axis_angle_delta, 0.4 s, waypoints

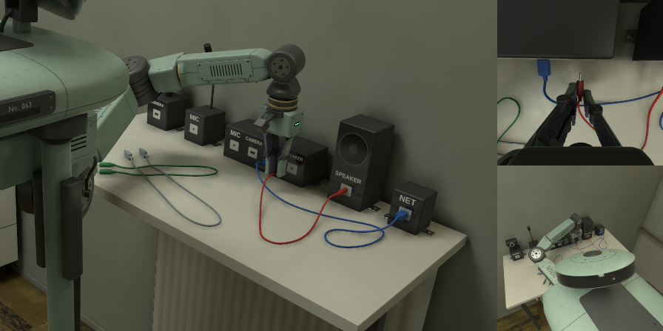R 656 -238 57, 9 -1 -100, -14 -99 0, 10. Base. Camera -524 -810 592, 81 44 -38, 52 -85 11

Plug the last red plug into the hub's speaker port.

position: 0.6 -0.1 -0.4; rotation: -0.71 -0.70 -0.01 0.1; gripper: 0.0
base: 0.0 0.0 0.0
